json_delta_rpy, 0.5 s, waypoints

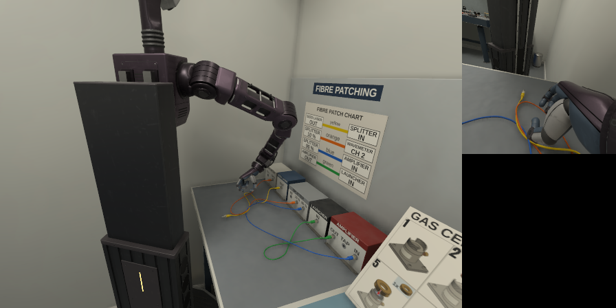R 243 -283 84, -44 -11 -89, -23 97 -1, 13, tips 14 21 90, 14 58 91, 5 36 62, -8 34 55, -18 33 50. Base. Camera -603 -404 576, 92 21 -34, 23 -97 1

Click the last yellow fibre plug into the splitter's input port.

{"arm": {"position": {"x": -35.2, "y": 27.6, "z": -8.7}, "rotation": {"roll": 0.1, "pitch": 0.7, "yaw": -34.3}, "grip": 0.17, "thumb": {"thumb_x": 0.0, "thumb_y": -0.2, "thumb_z": 0.1}, "index": {"index_x": -0.3, "index_y": -0.2, "index_z": -0.1}, "middle": {"middle_x": 0.0, "middle_y": 0.0, "middle_z": 0.1}, "ring": {"ring_x": 0.0, "ring_y": -0.2, "ring_z": -0.4}, "little": {"little_x": -0.7, "little_y": -0.1, "little_z": -0.5}}, "base": {"forward": 0.1, "left": -0.2, "turn_left": 0.0}}
